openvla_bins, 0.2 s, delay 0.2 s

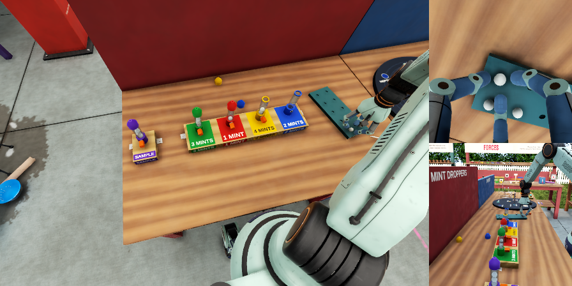R 559 -65 763, 0 48 88, -26 -85 46, 31, tips 0 -23 146, 20 12 147, -20 12 146. Base. Head -14 62. Camera 685, 0 -47 -88

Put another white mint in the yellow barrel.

128 128 128 127 127 128 55 128 128 128 128 128 128 128 128 128 128 128 128 128 128
